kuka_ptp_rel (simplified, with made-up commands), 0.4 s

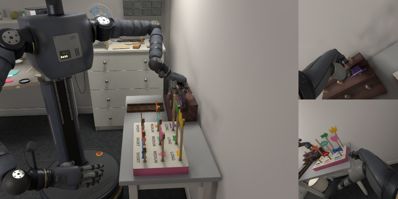R joints 41 44 -54 59 140 -65 -33, 545 -211 126, -39 80 -46, 88 47 8, 96, tips 15 -12 123, 21 106 124, 4 106 125, -13 107 122, -28 104 102. L joints 62 80 -93 123 18 -80 111, 449 446 147, 14 16 -98, -65 -73 -21, 5, tips 15 -32 124, 16 -61 125, 6 -44 74, -10 -40 66, -22 -39 60. Torso joints 675. Base. Camera 1164 -497 719, -64 62 -46, 70 71 -1

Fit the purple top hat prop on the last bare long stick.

R: PTP_REL {A1 0.02, A2 0.02, A3 -0.01, A4 0.04, A5 0.00, A6 0.01, A7 0.05}
L: PTP_REL {A1 0.98, A2 -0.75, A3 -2.54, A4 -1.22, A5 -0.41, A6 1.06, A7 1.10}
L: GRIP(5.1)
